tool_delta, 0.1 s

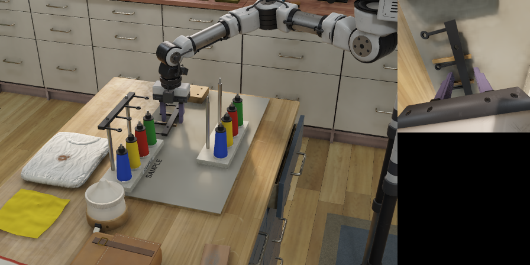R -94 872 1513, 0 100 0, 98 0 -22, 46. Base. Camera 897, -1 52 85, 100 1 0

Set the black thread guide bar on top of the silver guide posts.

R500500500499501500460 B500500500
